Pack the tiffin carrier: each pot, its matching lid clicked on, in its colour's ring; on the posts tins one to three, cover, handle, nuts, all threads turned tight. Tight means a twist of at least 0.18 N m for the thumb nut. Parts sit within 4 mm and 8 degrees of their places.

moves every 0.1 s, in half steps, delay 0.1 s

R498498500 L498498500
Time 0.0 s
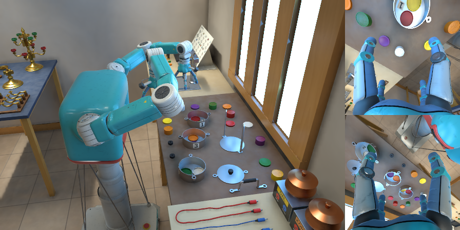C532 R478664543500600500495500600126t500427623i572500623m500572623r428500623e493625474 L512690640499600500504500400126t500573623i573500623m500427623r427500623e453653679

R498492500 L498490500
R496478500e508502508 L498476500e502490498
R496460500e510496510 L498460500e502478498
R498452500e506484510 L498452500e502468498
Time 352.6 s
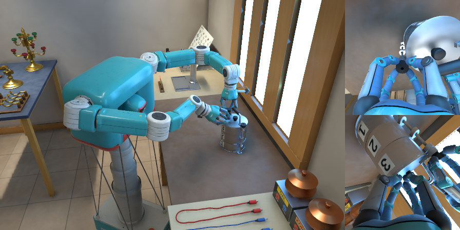C532 R562699553582554518552416512007t500490623i510500623m500510623r490500624e482659482 L567699575500600500570500428025t500518621i518500622m500480622r480500622e536647640

L502500502500398500500t500493502i492500501m500510501r509500501e500496500
L500500500500402500500t500492502i497500501r510500501
Rt500485505 L500498500500438500500t500496497i490500495m500510495r510500495
L500500500500478500500t500486489i474500482m500525482r524500483
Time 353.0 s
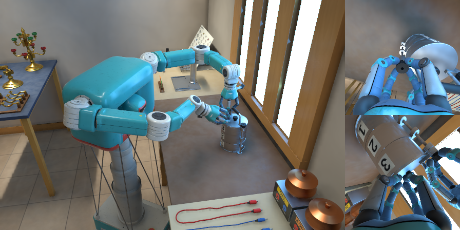C532 R562699553582554518552416512007t500490624i510500623m500510623r490500624e482659482 L567699575500600500598500481023t500517623i518500624m500481624r481500624e536647640

Lt500477480i463500467m500535468r534500469
L502498500500506500500i464500469
L502496500500542500500i465500470m500534472
L502496500500580500500t500480486i468500474m500531476r531500476
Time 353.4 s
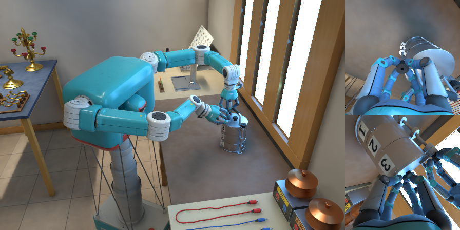C532 R562699553582554518552416512006t500490623i510500623m500510623r490500624e482659482 L567699575500600500600500498018t500515621i516500622m500484622r484500622e536647640

L502498500500596500500t500479486i466500473m500532475r532500475
Rt500485505 L502500500500594500500t500478485i465500471m500534473r533500473
Rt500485504 L500500500500560500500
L500500500500524500500
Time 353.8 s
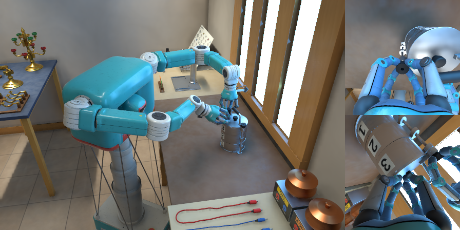C532 R562699553582554518552416512007t500490623i510500623m500510623r490500624e482659482 L567699575500600500584500446019t500515620i516500622m500483622r484500621e536647640

hold
hold
hold
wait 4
L500498500500510500500t500488494i479500488m500520489r519500489
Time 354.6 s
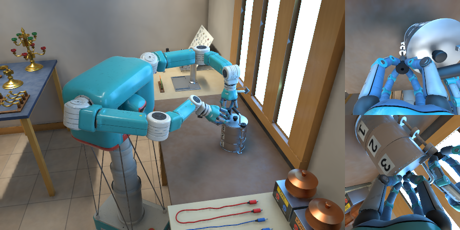C532 R562700553582554518553416512007t500490622i510500623m500510623r490500624e482659482 L567700575500600500574500432019t500515620i516500622m500483622r484500621e536647640

Rt500484506 L500496500500514500500t500499500i499500500m500501500r501500500
L500496500500512500500t500501500i501500500m500499500r499500500
Lt500502500i502500500m500498500r498500500
Lt500502499i502500499m500498499r498500499
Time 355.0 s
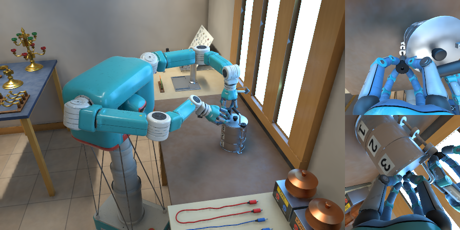C532 R562699553582554518553416512007t500490623i510500623m500510623r490500624e482659482 L567699575500600500570500429022t500517621i517500623m500482622r482500622e536647640

Rt500485505 L502498500500494500500
L502498502500456500500t500501499
L500498500498416500500t500501502i498500501m500502501r501500501
L500498500498398500500t500493503i491500502m500509502r508500502
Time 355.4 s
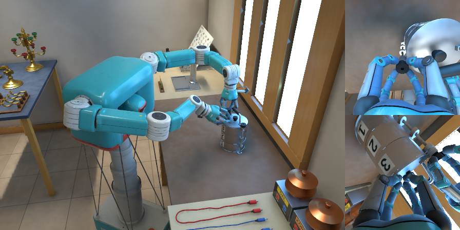C532 R562699553582554518552416512007t500490623i510500623m500510623r490500624e482658482 L567699575500600500578500438026t500519621i520500622m500480622r480500621e536647640

L500498500500402500500i491500501m500509501r509500501
L502500500500438500500t500495499i494500497m500506497r506500498
L500502500t500488491i477500484m500524484r522500485
L500502500500496500500t500479482i465500470m500536470r533500472
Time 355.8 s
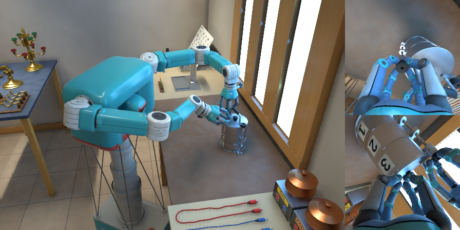C532 R562699553582554518552416512007t500490623i510500623m500510623r490500624e482659482 L567699575500600500600500497023t500517624i518500625m500481625r482500624e536647640

L500498500500506500500t500476481i463500467m500537468r536500469
L500498500500542500500t500477483i464500469m500536470r535500471
L500498500500582500500i464500470
Rt500486505 L500500500500600500500
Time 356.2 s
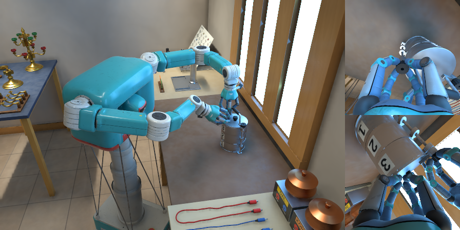C532 R562699553582554518553416512007t500490623i510500623m500510623r490500624e482658482 L567699575500600500599500487020t500516621i516500622m500482622r483500622e536648641

L498500500502594500500t500480486i466500472m500539468
L500500500500560500500t500479486m500536471
L500500500500522500500
L500500500500508500500
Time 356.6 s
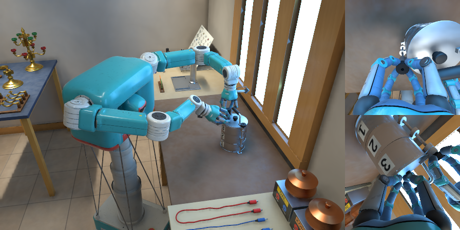C532 R562699553582554518552416512007t500490623i510500623m500510623r490500624e482659482 L567700575500600500575500433019t500515620i515500621m500483622r483500622e536648640

hold
hold
L500496500500510500500t500483489i472499480m500529480r529499480
L500494500500514500500t500494497i489500495m500511495r511500495e500492500
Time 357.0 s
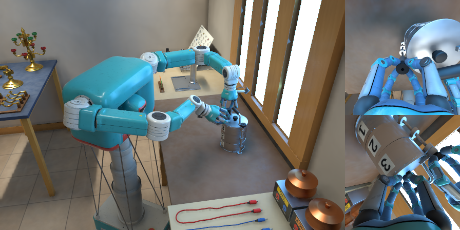C532 R562699553582554518553416512007t500490623i510500623m500510623r490500624e482659482 L567700575500600500574500433019t500515620i515500621m500483622r483500622e536648640

L500494500500512500500t500501500i501500500m500499500r499500500
Lt500502500i501500500m500498500r498500500
Lt500502500i502500500m500497500r497500500
L500498500500496500500
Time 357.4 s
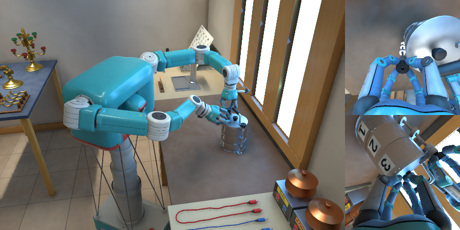C532 R562699553582554518553416512007t500490623i510500623m500510623r490500624e482658482 L567699575500600500570500428024t500518621i518500622m500481622r481500622e536647640

L500498500500458500500i501500499
L502498500500418500500t500500502i497500501m500502501r502500501
L502498500500398500500t500492502i494500501m500510501r510500501
L500500500500400500500t500493502i494500501m500508501r508500501
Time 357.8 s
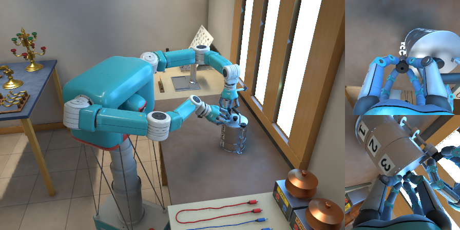C532 R562699553582554518553416512007t500490623i510500623m500510623r490500624e482658482 L567699575500600500593500462026t500519622i518500623m500480623r480500623e536647640

L500500500500440500500t500493495i486500492m500515492r515500492
L500502500500478500500t500483486i470500477m500531476r528500478
Lt500476480i463500467m500537467r535500469
L500498500500508500500t500479485i466500473m500533473r531500475
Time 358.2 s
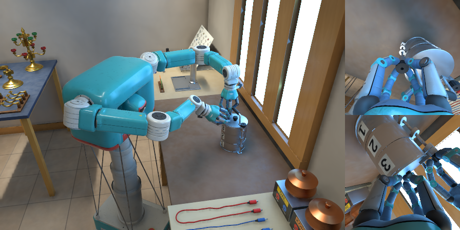C532 R562700553582554518553416512006t500490623i510500623m500510623r490500624e482658482 L567699575500600500600500499020t500516621i517500622m500483623r484500622e536647640

L500496500500544500500t500484490i472500481m500528481r526500482
L500498500500580500500t500481488i469500477m500531477r530500478
L500500500500596500500t500478485i465500472m500535472r533500474
L498500502500594500500i465500471m500537469r535500472
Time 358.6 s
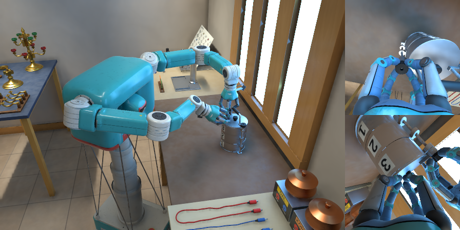C532 R562700553582554518553416512006t500490623i510500623m500510623r490500624e482658482 L567699575500600500595500470020t500515621i516500622m500481622r483500622e536647640

L500500502500560500500m500535471r534500472
L500500500i466500472m500534472
L500500500500508500500t500478484m500534473
hold
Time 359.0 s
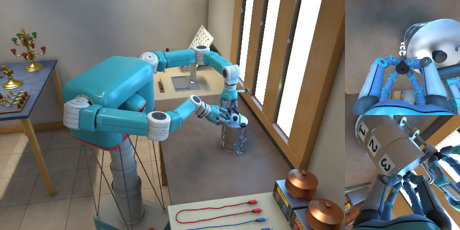C532 R562699553582554518553416512006t500490623i510500623m500510623r490500624e482658483 L567700575500600500574500433019t500516621i516500621m500484621r484500621e536647641

hold
L500496500502502500500t500483489i472500481m500528482r527500481
L500494500500498500500t500494497i489500495m500511495r511500495
L500494500500500500500t500501500i501500500m500499500r499500500
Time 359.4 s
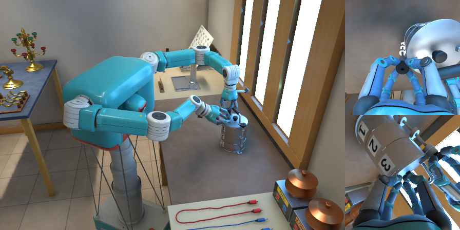C532 R562700553582554518553416512006t500490623i510500623m500510623r490500624e482658482 L567700575500600500575500434019t500516620i516500621m500483621r484500622e536647640

R500506496 L500490500t500502500i502500500m500498500r498500500
R494486496 L500470500t500502500i502500500m500497500r498500500
R482462493t500486504 L500444500t500499499i499500499m500501499r501500499
R458442490 L498424500t500504500i505500500m500496500r495500500
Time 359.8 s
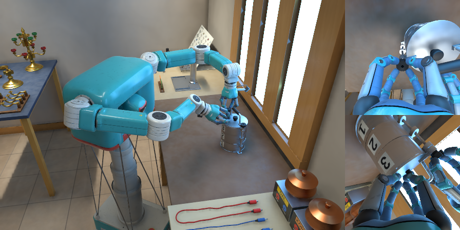C532 R562698553582554518553416512010t500486625i510500623m500510623r490500624e482658482 L567697575500600500575500433025t500518621i519500622m500480622r481500622e536646640

R437434487t500500499i504500500m500504500r496500500e500464452 L494416504t500515502i516500501m500486501r485500501
R421436486t500499497i512500500m500512500r488500500e498460452 L475420515t500522502i523500501m500478501r478500501e489460516
R417442484t500496496i516500500m500516500r484500500e496464456 L453432528t500518502i519500501r482500501
R429452487 L432450543m500488500
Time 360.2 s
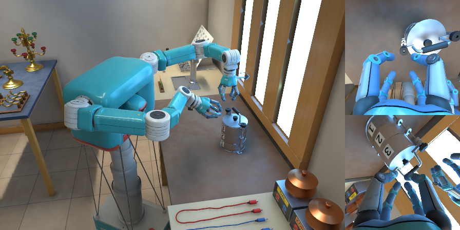C532 R550686550582554518553416512022t500478626i513500623m500513623r486500623e482651473 L565681576500600500574500433048t500531622i530500623m500470623r470500623e535639641

R446466492 L418468550t500504500r495500500
R470480497 L414478552t500502500r497500500
L418480548
L432482539i501500500
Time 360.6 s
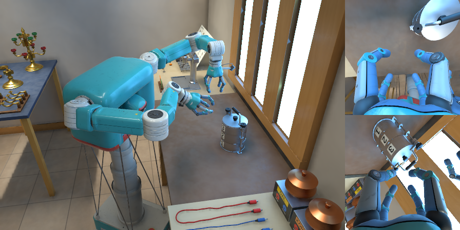C532 R538679547582554518553416512039t500473623i526500623m500526623r474500623e481646467 L549673586501600500574500433069t500541623i541500623m500459623r459500623e527632654

L451486530
L473492517
hold
hold
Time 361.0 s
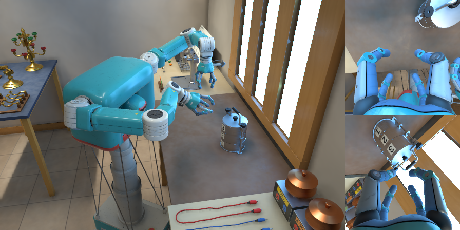C532 R538679547582554517553416512040t500473623i526500623m500526623r473500624e481646467 L538670593501600500574500433070t500542623i542500623m500458623r458500623e520629662

hold
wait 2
L498496500
L498494500
hold
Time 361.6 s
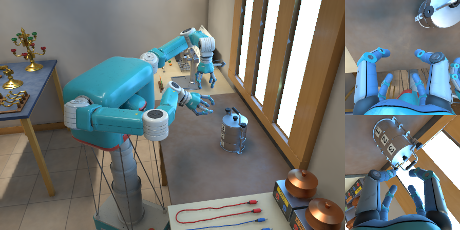C532 R538679547582554517553416512040t500473623i526500623m500526623r473500624e481646467 L538670593500600500574500433070t500542623i542500623m500458623r458500623e520629662

hold
hold
hold
hold
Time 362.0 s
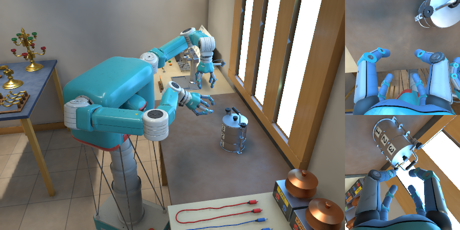C532 R538679547582554517553416512040t500473623i526500623m500526623r473500624e481646467 L538669592500600500574500433070t500542623i542500623m500458623r458500623e520629662

hold
hold
hold
hold
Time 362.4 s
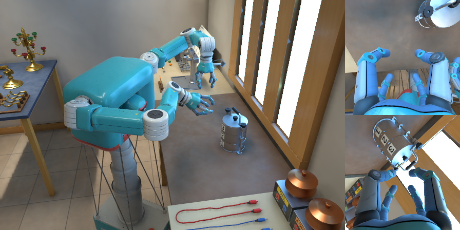C532 R538679547582554517553416512040t500473623i526500623m500526623r473500624e481646467 L538669592500600500574500433070t500542623i542500623m500458623r458500623e520629662

done
